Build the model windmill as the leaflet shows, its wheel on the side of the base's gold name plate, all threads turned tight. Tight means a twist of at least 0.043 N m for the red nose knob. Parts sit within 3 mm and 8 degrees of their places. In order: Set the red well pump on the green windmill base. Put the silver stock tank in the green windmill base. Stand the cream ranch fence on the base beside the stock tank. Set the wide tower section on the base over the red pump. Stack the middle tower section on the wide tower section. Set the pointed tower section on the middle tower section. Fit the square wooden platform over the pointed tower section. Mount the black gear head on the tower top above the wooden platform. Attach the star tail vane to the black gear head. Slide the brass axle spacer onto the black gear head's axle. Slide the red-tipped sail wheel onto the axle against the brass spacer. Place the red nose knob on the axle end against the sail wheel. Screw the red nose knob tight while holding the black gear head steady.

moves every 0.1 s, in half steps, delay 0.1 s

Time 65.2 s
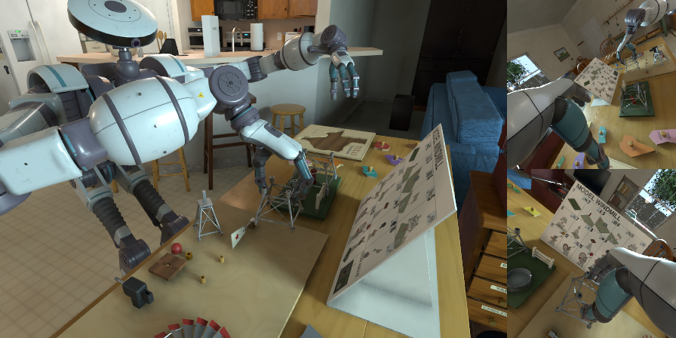C525 R515584398501600499593499463057t521518653i534596655m509596654e391552355 L581558525504596471487529595119t521514652i530370654m506370654e501550638

R543434584500502500500e575454533
R550454600501502502500e588466542
R554470608501504502500e594472550
R555480611e592474556
R555480611499502498500e591470563
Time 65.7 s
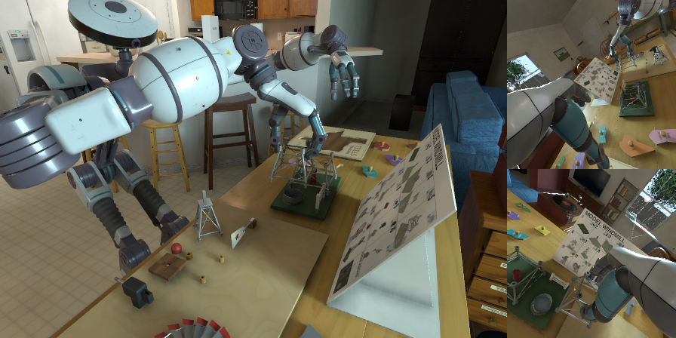C525 R525569418500600500592500461057t521518653i534596655m509596654e411542365 L581558525504596471487529595119t521514652i530370654m506370654e501550638

R554480609502504499500e589472568
R554482609502504499500e586480572
R554488609e580482574
R552498604499502498500e574488575
R544516586e558496562
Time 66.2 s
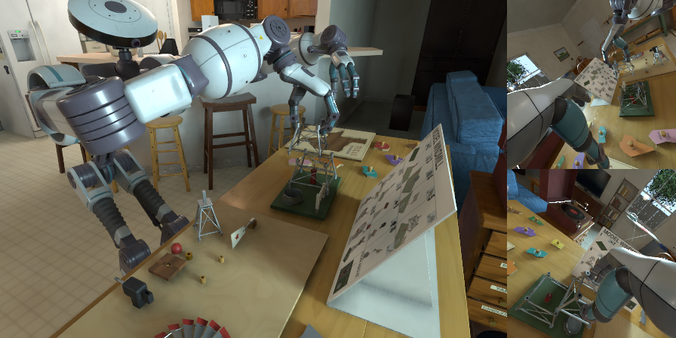C525 R541564450500600501591501458057t521518653i534596655m509596654e435535384 L581558525504596471487529595119t521514652i530370654m506370654e501550638

R532532563502502499500
R517542534
R506542515
R502526504499500498500
hold
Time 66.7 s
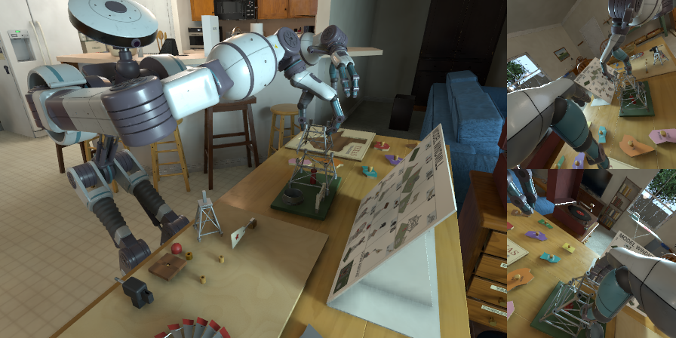C525 R549572465500600501590501457057t521518653i534596655m509596654e445538394 L582558525504596471487529595119t521514652i530370654m506370654e501550638

hold
hold
R500502500
R502506499502500499500
R502508499
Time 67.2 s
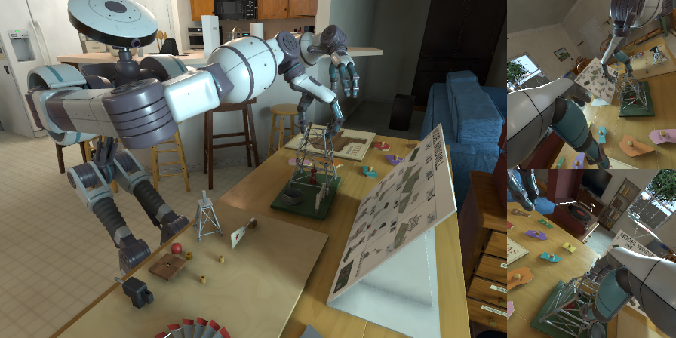C525 R549573465500600501590500457057t521518653i534596655m509596654e445539394 L581558525504596471487529595119t521514652i530370654m506370654e501550638

R500506500
R500506500
R500506500
hold
hold
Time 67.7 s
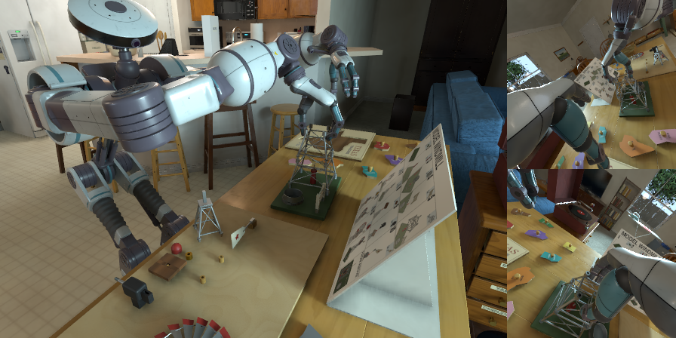C525 R549575465501600502590500457057t521518653i534596655m509596654e445540394 L581558525504596471487529595119t521514652i530370654m506370654e501550638

hold
R500506500
R500512500
R500512500
hold
hold
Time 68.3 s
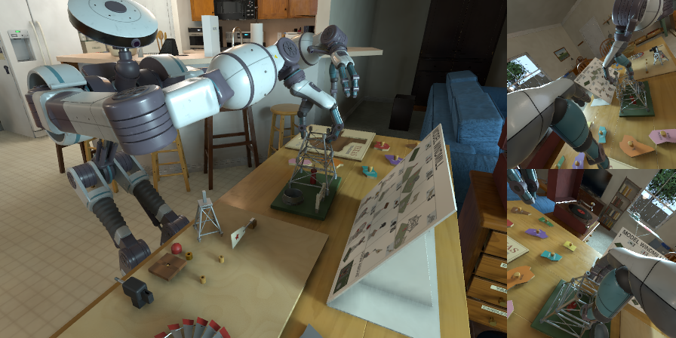C525 R549577465501600502590500457057t521518653i534596655m509596654e445541394 L581558525504596471487529595119t521514652i530370654m506370654e501550638

Rt500506500i500497500m500497500
Rt500499500i500499500m500499500
Ri500501500m500501500
hold
Rt500499500i500502500m500501500
Rm500501500
Rt500495500i500505500m500506500
Rt500493500i500509500m500509500
Ri500509500m500509500
hold
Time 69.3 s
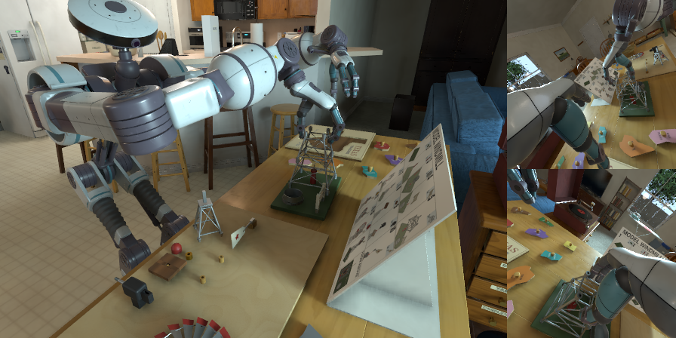C525 R549577465501600502590500457072t521511653i534604655m509604655e445541394 L581558525504596471487529595119t521514652i530370654m506370654e501550638

Rt500499500
hold
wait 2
R497476499500498500500
R493450494e491468495
R476428480500494500500e476456480
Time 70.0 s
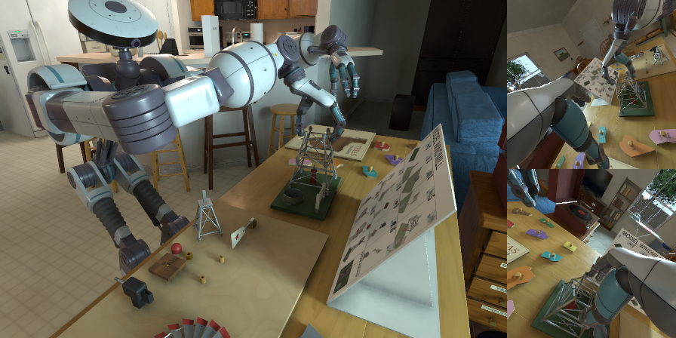C525 R549574465501600502591500458078t521509653i534607655m509607654e445541394 L582558525504596471487529595119t521514652i530370654m506370654e501550638

R454424465500486500500
R428442444500478500500
R407472427500474500500
R397498419500472500500e391528401
R396514417500470500500e383530407
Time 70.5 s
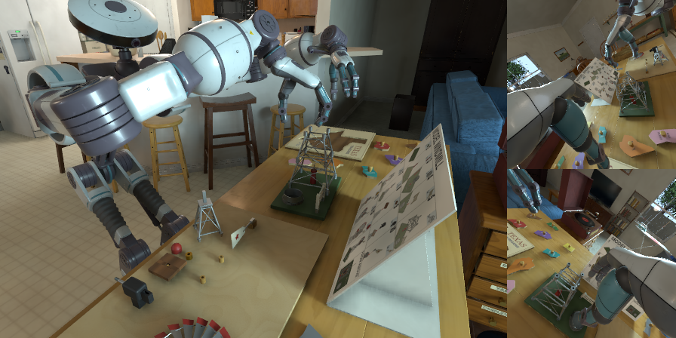C525 R532560452502600501596499473078t521509653i534607655m509607654e431536380 L581558525504596471487530595119t521514652i530370654m506370654e501550638

R395520419500470500500
R396520421501470502500
R396520421501470502500e371542434
R397520419501470502500e363538442
R397520419501470502500e358536451
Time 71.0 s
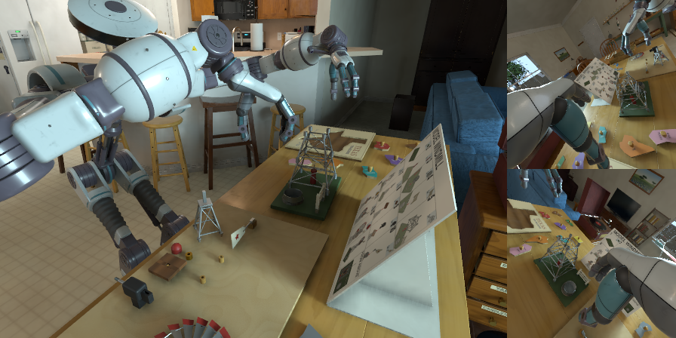C525 R504565431503600501600497501078t521509653i534607655m509607654e399546359 L582558525504596471487530595119t521514652i530370654m506370654e501550638

R395522419501468502500e359536463
R397524420500470500500e357534473
R401534423501472502500
R415548435501476502500
R434560448501480502500
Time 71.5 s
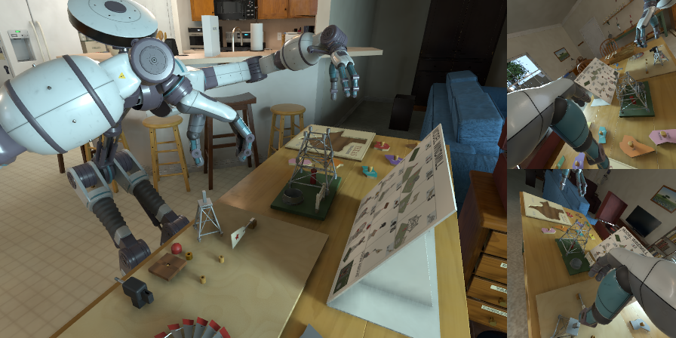C525 R478571410503600501596497527078t521509653i534607655m509607654e361555349 L581558525504596471487530595119t521514652i530370654m506370654e501550638

R461562467499488503500
R482552484501494502500
R496530495
R500510500
hold
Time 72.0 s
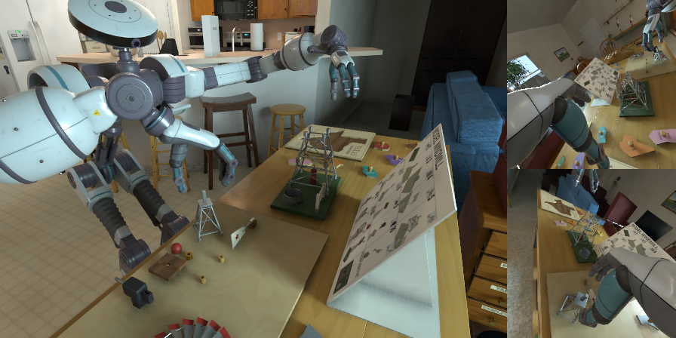C525 R470583404503600501594497535078t521509653i534607655m509607654e345562349 L582558525504596471487529595119t521514652i530370654m506370654e501550638

hold
R500518500t500501500m500498500e494500501
R500538500t500505500i500497500m500495500e492506501
R497544499t500508500i500493500m500491500
R498540501t500511500i500490500m500489500
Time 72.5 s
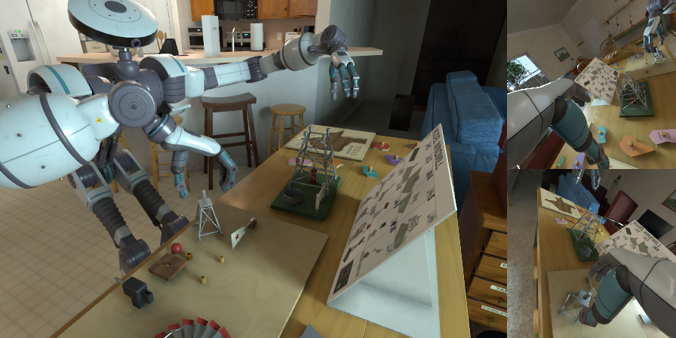C525 R470588404503600501594497535074t521511653i534606655m509604655e345563350 L581558525504596471487529595119t521514652i530370654m506370654e501550638

R500536500t500511500i500490500m500489500
R500534500t500510500i500490500m500495500
R500518500t500502500i500494500m500495500
R500506500t500502500i500495500
Rt500499500m500499500
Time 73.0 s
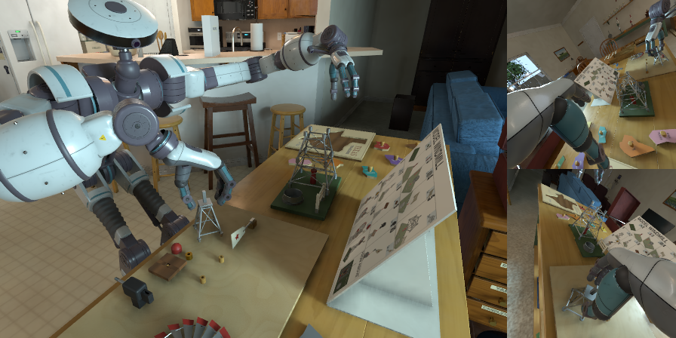C525 R470596404503600501594497535048t521523653i534592655m509592655e343566350 L581558525504596471487529595119t521514652i530370654m506370654e501550638

Rt500505499i499496499m500498499
Rt500502500m500497500
Rt500505500i500495500m500495500
Rt500504500i500496500
Rt500505500i500496500m500495500
Rt500504500i500495500m500495500
Rt500504500i500495500m500495500
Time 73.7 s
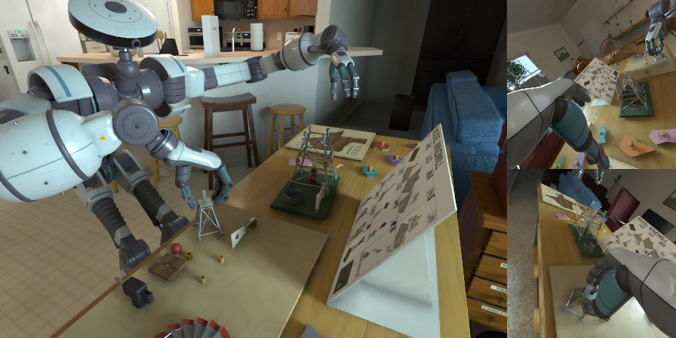C525 R470596404503600501594497535036t521529653i533585655m509586654e343566350 L581558525504596471487529595119t521514652i530370654m506370654e501550638

Rt500504500i500495500m500495500
Rt500499500i500495500m500495500
Rt500502500i500499500m500499500
Rt500507498i500498499m499498499
Rt501514497i499497498m499498498
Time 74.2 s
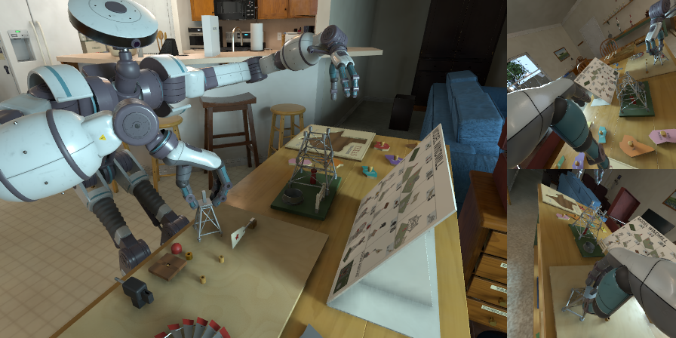C525 R470596404503600501594497535029t521530654i534579655m509580655e343566350 L581558525504596471487529595119t521514652i530370654m506370654e501550638

Rt501514497i499495498m499496498
R500498500i499494499m500494498
R500482500i499493499
R500466500
R500458500
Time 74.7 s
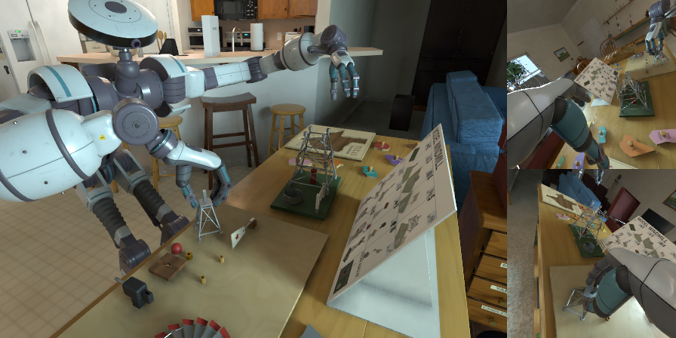C525 R470595404503600501594497535027t521533653i533581655m509581654e343566350 L581558525504596471487529595119t521514652i530370654m506370654e501550638

R500460500
R500474500
hold
hold
R503478501e504484498
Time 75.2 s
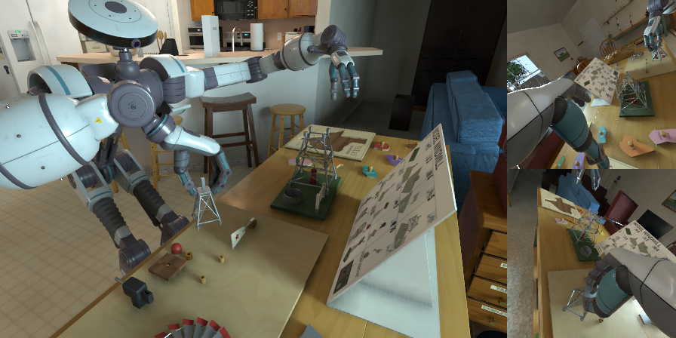C525 R470587404503600501594497535027t521533653i533580655m509581654e345563350 L581558525504596471487529595119t521514652i530370654m506370654e501550638

R504452505500502500500
R515424513500504500500
R527414523500508500500
R551412537498514501500
R568420551500520500500e605448504
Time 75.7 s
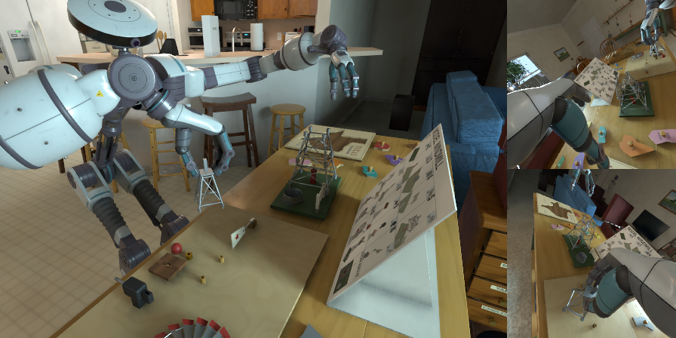C525 R473573407503600501595497532027t521533653i533580655m509581654e352557349 L581558525504596471487529595119t521514652i530370654m506370654e501550638

R583436564500524500500
R590448570500526500500
R594458575500526500500
R596460574499528498500e626446539
R596462574499528498500e618444545
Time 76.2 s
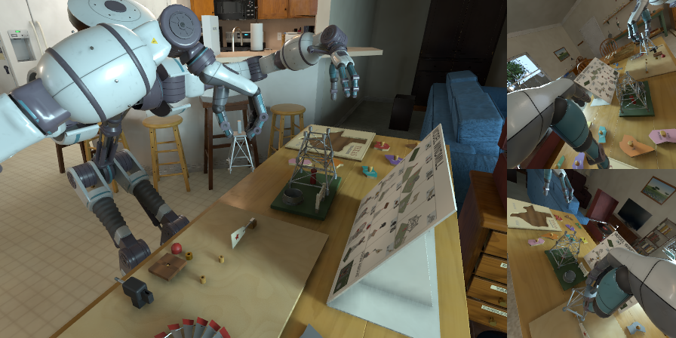C525 R495557423502600501599498511027t521533653i533580655m509581654e384545353 L581558525504596471487529595119t521514652i530370654m506370654e501550638

R594460575498528496500e615444554
R594460575498528496500e616444565
R594460575499528498500e609444570
R596460574499526498500e604450577
R596462574498526496500e602448588
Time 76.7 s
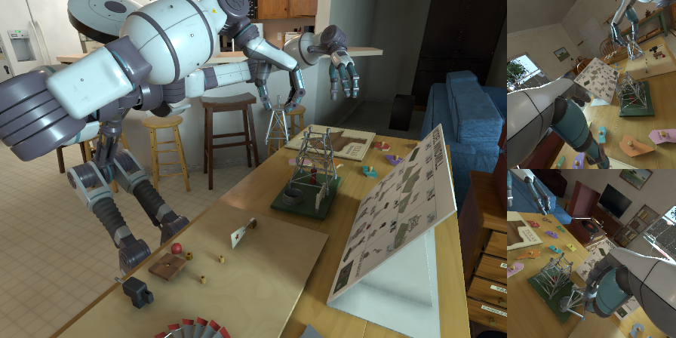C525 R520546443502600501599498485027t521533653i533580655m509581654e415530369 L581558525504596471487529595119t521514652i530370654m506370654e501550638

R596470574499528498500e593450593
R593476573500528496500
R580498563498524496500
R562520547498518496500
R540536526499510498500
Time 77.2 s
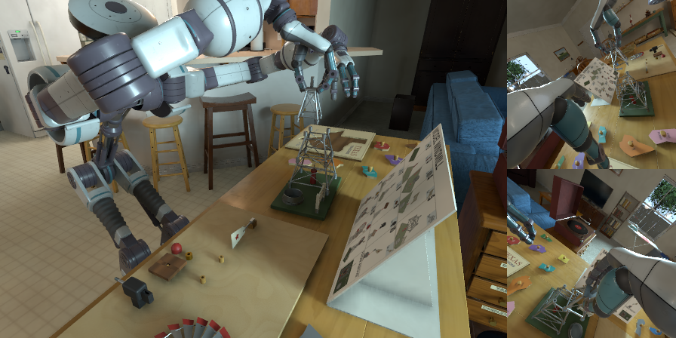C525 R544539462503600500592497462027t521533653i533580655m509581654e439519393 L582558525504596471487529595119t521514652i530370654m506370654e502551637

R519540509501504497500
R504528500e500510496
hold
hold
hold
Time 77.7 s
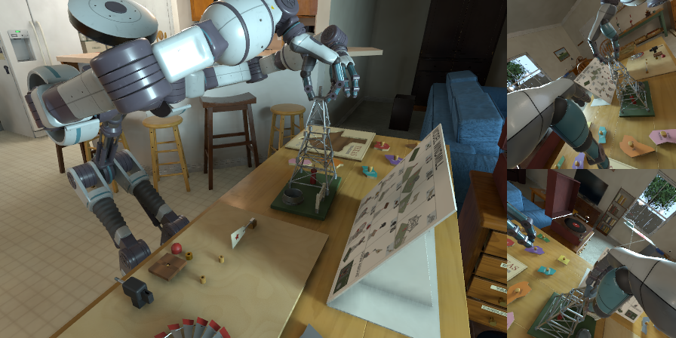C525 R549546465504600500590496458027t521533653i533580655m509581654e443521397 L581558525504596471487529595119t521514652i530370654m506370654e502550637

R502504499
R502508499500502500500
R500508500
R500504500
R500504500
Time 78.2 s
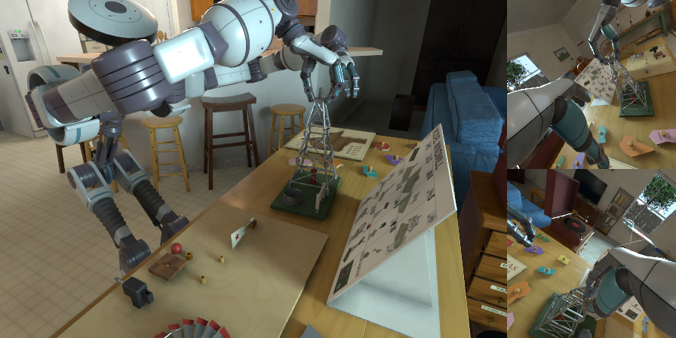C525 R549548465504600500590496457027t521533653i533580655m509581654e443522397 L582558525504596471487529595119t521514652i530370654m506370654e501550638

R500506500
hold
R499502498
hold
hold
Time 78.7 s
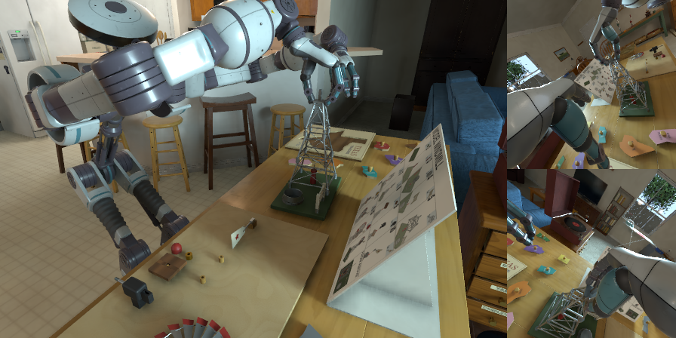C525 R549549465504600500590496457027t521533653i533580655m509581654e443522397 L582558525504596471487529595119t521514652i530370654m506370654e501550638

R500506500
R500512500
R500510500
hold
hold
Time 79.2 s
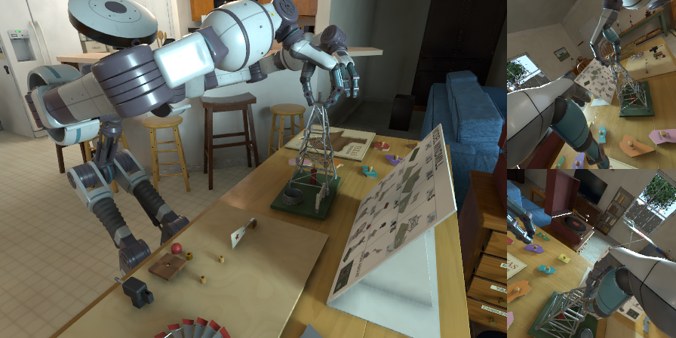C525 R549550465504600500590496457027t521533653i533580655m509581654e443523397 L581558525504596471487529595119t521514652i530370654m506370654e501550638

Rt500508499i500495499m500496499
R500502500t500503500i500498500m500499500
Rt500499500i500501500m500501500
hold
Ri500501500m500501500
Rt500499500i500501500m500501500
Rt500497500i500503500m500503500
Rt500493500i500508500m500507500
Rt500492500i500510500m500509500
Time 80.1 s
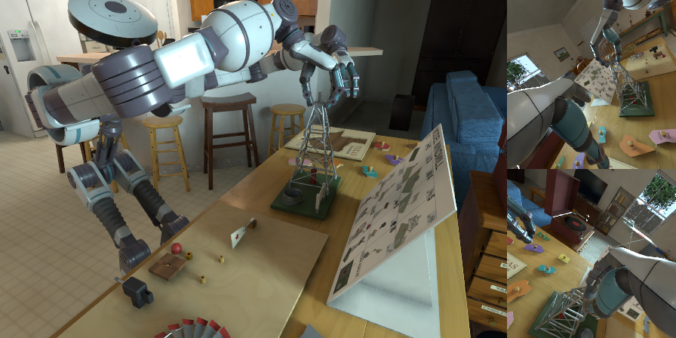C525 R549551465504600500590496457034t521529653i533584655m509584655e443523397 L581558525504596471487529595119t521514652i530370654m506370654e501550638

Rt500495500
hold
hold
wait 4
R499476498t500498500i500502500m500503500
R492450492t500495500i500506500m500506500
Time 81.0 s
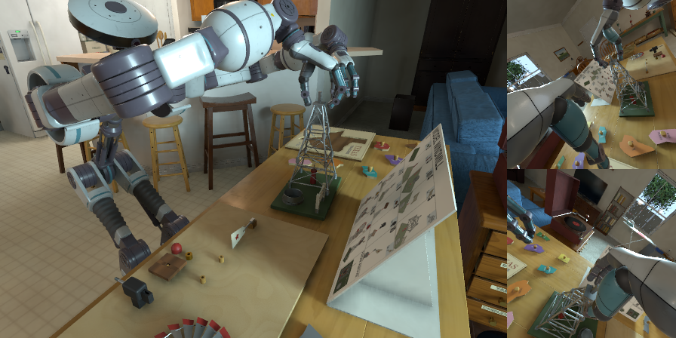C525 R549551465504600500590496457049t521523653i534593655m509592655e443523397 L581558525504596471487529595119t521514652i530370654m506370654e501550638

R472436475t500491500i500509500m500509500
R451444452t500489500i500510500m500511500e456474460
R430480430501502502500t500489500i500510500m500511500e440492437
R417520416e428518420
R414552413e421538414
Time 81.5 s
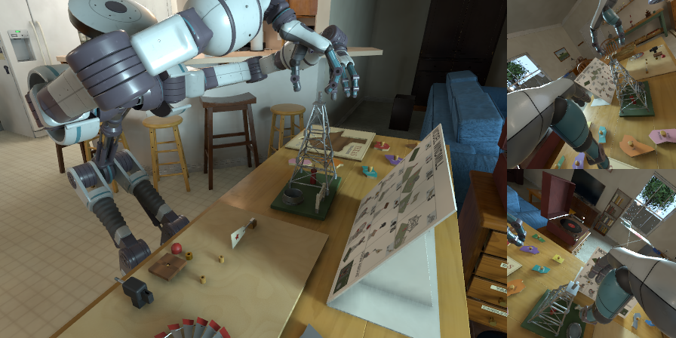C525 R540539456505600500590496456072t521512653i534604655m509605655e435518389 L581558525504596471487530595119t521514652i530370654m506370654e501550638

R417560414500502504500e416544417
R416562417e412544423
R416560419e409544431
R416560419502502504500e401544434
R416562417
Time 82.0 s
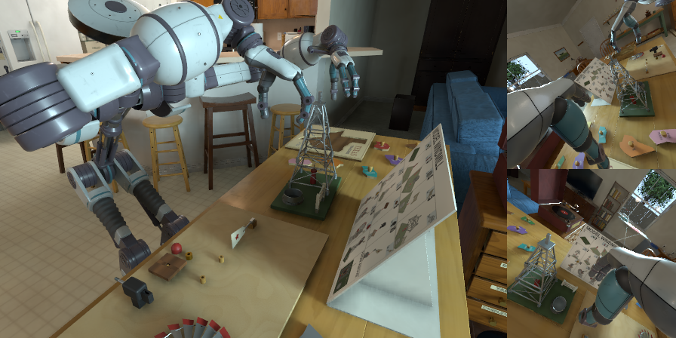C525 R517553434504600500589497455079t521508653i534608655m509608655e412529367 L582558525504596471487530595119t521514652i530370654m506370654e501550638

R416562417500502504500
R416562417e390542454
R418560418e385538461
R418558418502502504500e381540467
R416558419e378540475
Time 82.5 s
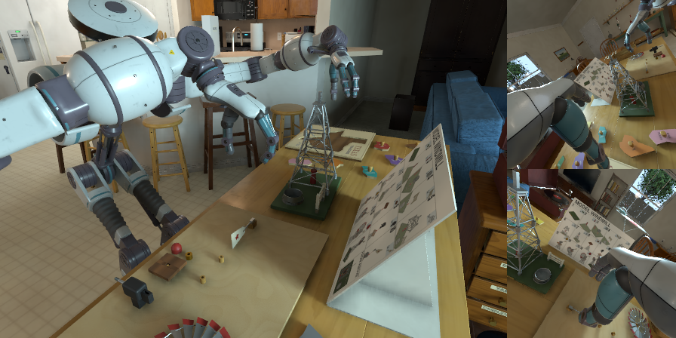C525 R495570411502600500589498454079t521508653i534608655m509608655e382542353 L582558525504596471487529595119t521514652i530370654m506370654e501550638

R416560419501502502500e372536482
R416560419499502503500e371534489
R416560419e370530498
R418560418501502502500e374526507
R418562418501502502500e377524514
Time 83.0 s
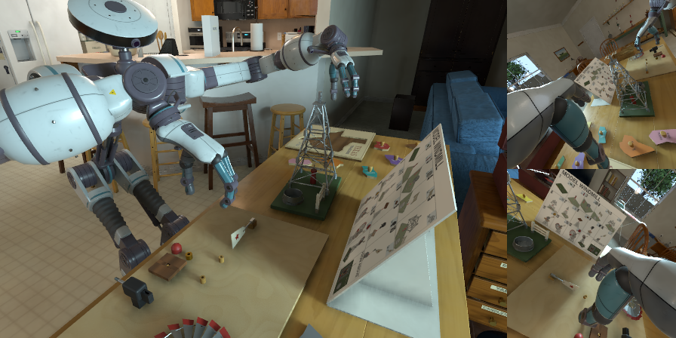C525 R472585390500600500588500453079t521508653i534608655m509608655e348551349 L581558525504596471487529595119t521514652i530370654m506370654e501550638

R424566426501502502500e391520520
R435566437501502502500e404514520
R457558456
R476546475
R491526489
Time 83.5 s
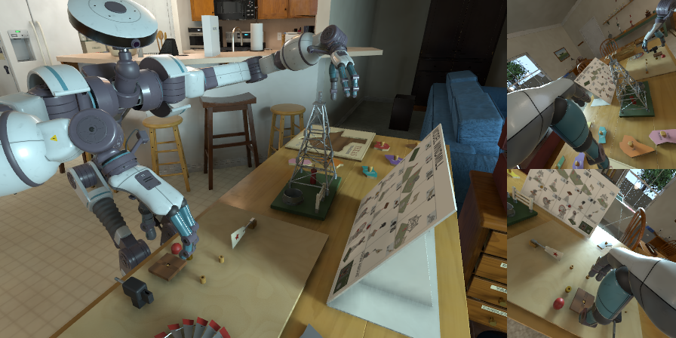C525 R454602372499600501587501451079t521508653i534608655m509608655e320556353 L581558525504596471487529595119t521514652i530370654m506370654e501551638

hold
hold
hold
R500514500t501504500i500499500m500496500
R500528500i500498500m500495500
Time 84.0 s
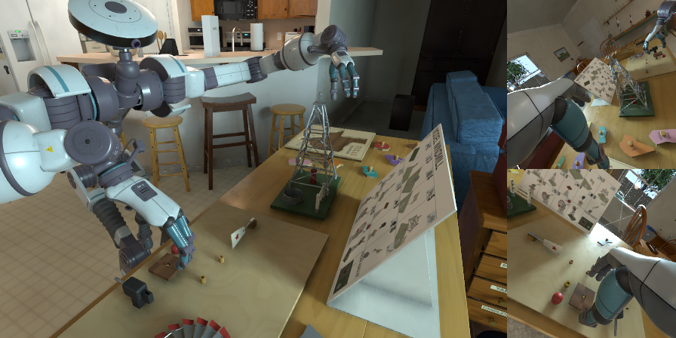C525 R453605371499600500587501451079t521508653i534608655m509608655e318557354 L581558525504596471487529595119t521514652i530370654m506370654e501551638

R500534500
R500532500t500502500i500497500
R500530500
R500526500t500499500i500502500
R500516500t500503500i500501500m500498500
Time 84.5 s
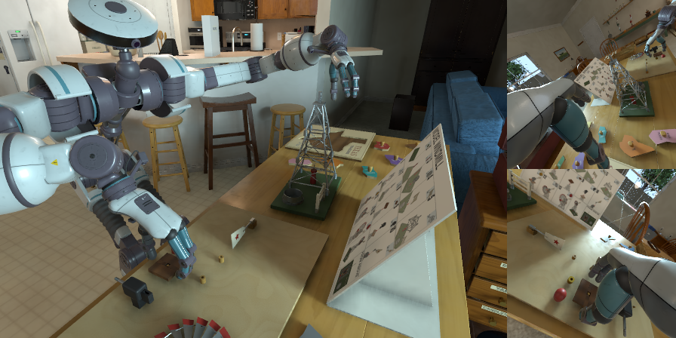C525 R453613371499600500587502451071t522512653i534605655m509604655e318560354 L581558525504596471487529595119t521514652i530370654m506370654e501551638

Rt500501500m500500499
Ri500498500
Rm500501500
Rt500501500i500497500m500499501
Rt500504500m500495501
Ri500497499m500495500
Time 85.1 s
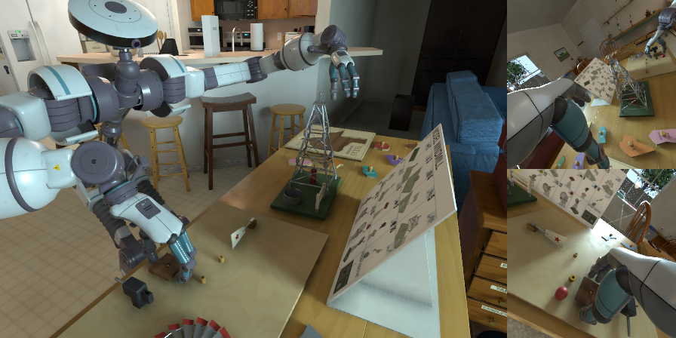C525 R453615371499600500587501451069t522514653i534604655m509603655e318560354 L581558525504596471487529595119t521514652i530370654m506370654e502551638

Rt500504500i500497500m500495500
Rt499504500i500496500m500494500
Ri500495500
Rt500504500i500495500m500494500
Rt500499500i500495500m500500499
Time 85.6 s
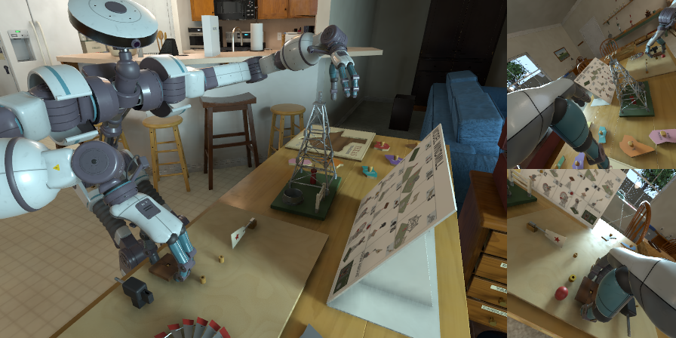C525 R453615371499600500587501451057t521518653i533598655m509595655e318560354 L581558525504596471487529595119t521514652i530370654m506370654e502551638

Ri500495500
Ri500494500
Rt500501500i500499500
Rt500507499i500498499m500497500
Rt501512499i500497499m500495500
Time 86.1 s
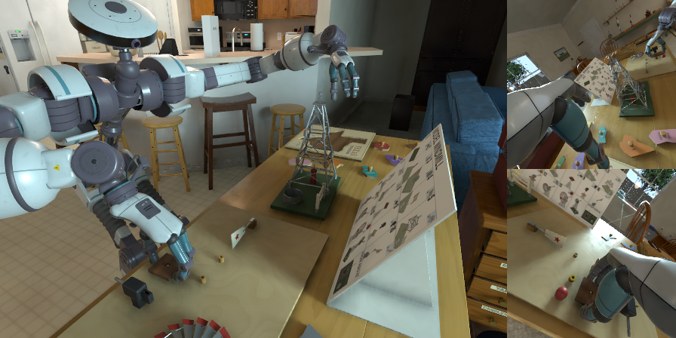C525 R453615371499600500587501451057t521517653i534593655m509595654e318560354 L581558525504596471487529595119t521514652i530370654m506370654e502551638

Rt501513498i499495499m500494499
Rt501512499i499494499
R500492500i499493499m499494498
R500482500t501512499
R500474500
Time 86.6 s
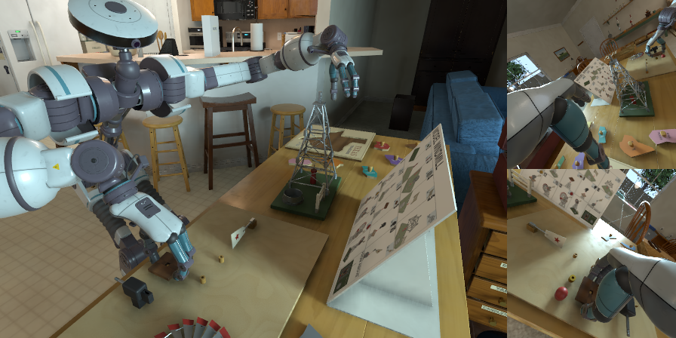C525 R453614371499600500587501451053t521520653i533593654m509594654e318560354 L581558525504596471487529595119t521514652i530370654m506370654e502551638

R498472501m500494499
R499470503
R501472502e506486499
R502482499
hold
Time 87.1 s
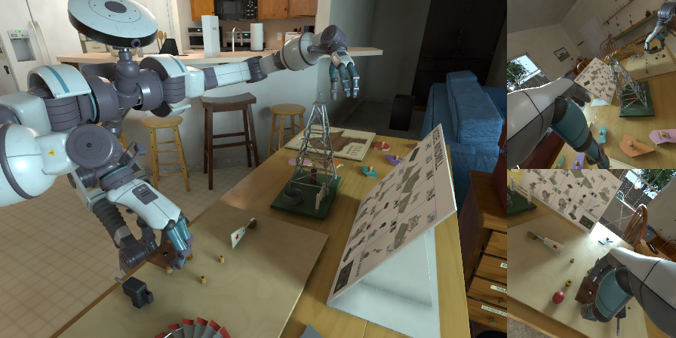C525 R453607371499600500587501451053t521519653i533593654m509593654e318558354 L581558525504596471487529595119t521514652i530370654m506370654e501550638

hold
R500500500
R501496502
R512482512
R527466527
R549450548498498501500
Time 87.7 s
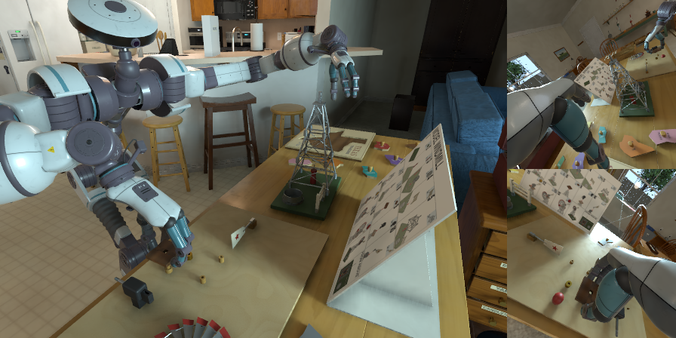C525 R453605372499600501587501451053t521519653i533593654m509593654e320557353 L581558525504596471487529595119t521514652i530370654m506370654e501550638

R565440563e602486479
R576436574e618474481
R580434578
R581434580498498501500
R581436580
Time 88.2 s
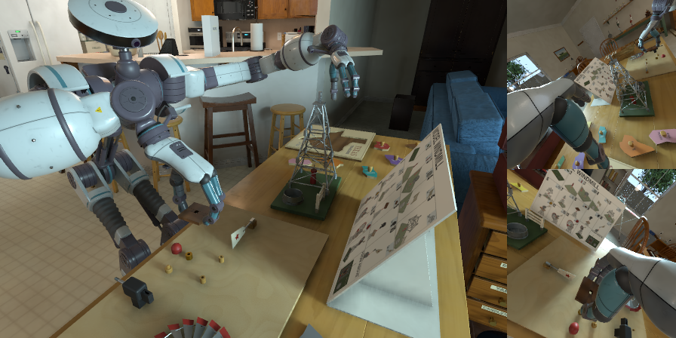C525 R471590388498600500588501452053t521519653i533593654m509593654e346553349 L582558525504596471487529595119t521514652i530370654m506370654e501550638

R583436579e631462510
R581436580498498501500e625456517
R581434580e622454525
R581434580500498500500e620452535
R580436578500498500500e614450542
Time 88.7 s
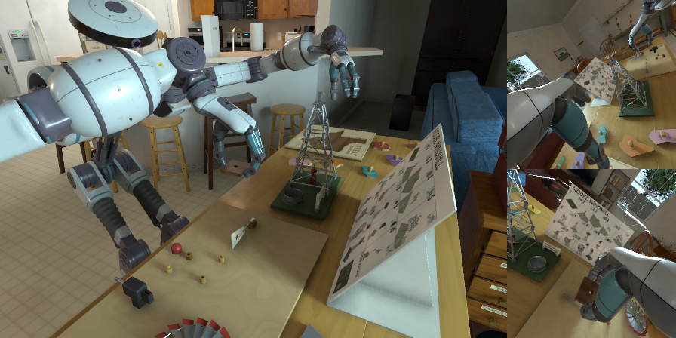C525 R492572409497600499588502453053t521519653i533593654m509593654e381543353 L582558525504596471487529595119t521514652i530370654m506370654e502550637

R580436578
R581436580499498498500
R581434580e603450560
R578436579497498499500e594450566
R578434579e591448574
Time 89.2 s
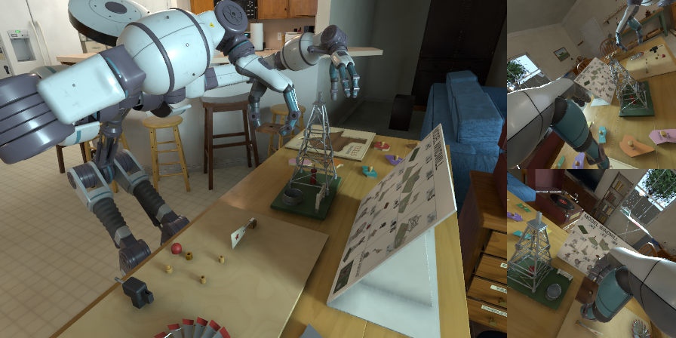C525 R514555431497600499589502454053t521519653i533593654m509593654e411530367 L582558525504596471487529595119t521514652i530370654m506370654e502550637

R581436580499498498500e586452578
R583438579499498498500e580450583
R583436579
R578448579499498498500t500512499
R573470573
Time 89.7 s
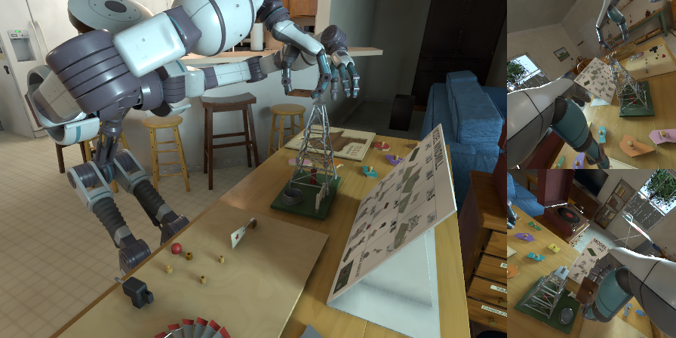C525 R536538452496600498590502456053t521519653i533593654m509593654e434516389 L581558525503596471487529595119t521514652i530370654m506370654e501550638

R563498560e549486568
R539524535
R517536514
R504528500
R501510497499498498500
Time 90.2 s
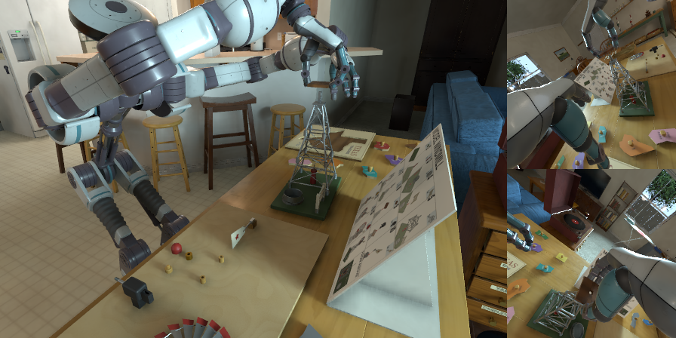C525 R549538465497600497590502456053t521519653i533593654m509593654e445515403 L582558525504596471487529595119t521514652i530370654m506370654e501550638

R500500500
R499500503500500500500
hold
R501504497
R501508497
